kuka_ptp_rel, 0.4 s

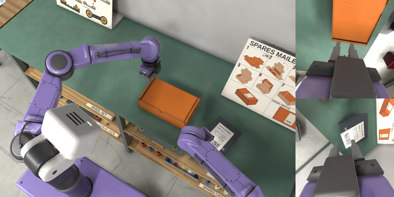R joints 99 64 81 135 -83 -107 37, 455 -225 132, 45 -19 -87, 82 -31 49, 40. L joints 107 21 67 70 -40 -97 -17, 600 117 136, 0 0 -100, -100 0 0, 28. Torso joints 682. Base. Camera 37 -247 1131, 41 28 -87, 52 -85 -3

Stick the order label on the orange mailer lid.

R: PTP_REL {A1 -0.87, A2 -1.82, A3 -2.00, A4 -1.02, A5 -2.96, A6 -0.77, A7 1.69}
R: GRIP(42.8)
L: PTP_REL {A1 0.05, A2 0.11, A3 0.00, A4 0.17, A5 -0.04, A6 0.04, A7 0.04}
